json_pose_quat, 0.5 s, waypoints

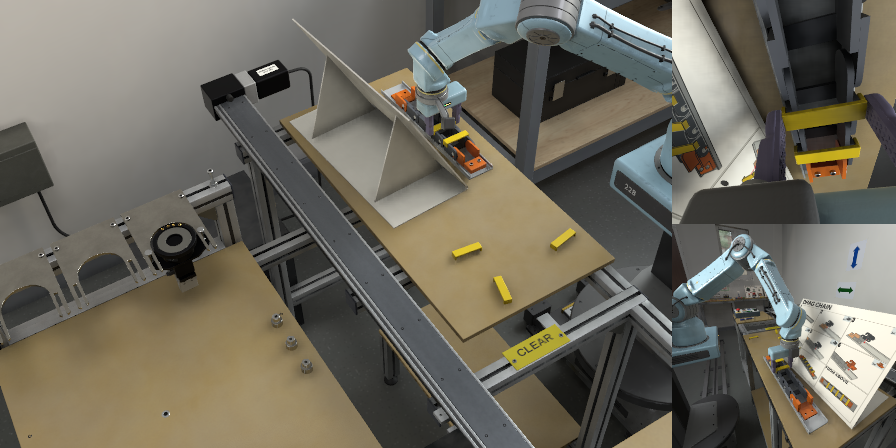R 428 -408 41, -1 1 -100, -100 1 1, 58. Base. Camera 1260 767 1272, -30 -62 -73, -86 50 -7
{"arm": {"position": [0.428, -0.408, 0.041], "rotation": [0.001, -0.702, 0.712, 0.005], "gripper": 0.058}, "base": [0.000, 0.000, 0.000]}

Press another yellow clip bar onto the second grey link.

{"arm": {"position": [0.428, -0.408, 0.045], "rotation": [0.005, -0.700, 0.714, 0.004], "gripper": 0.049}}
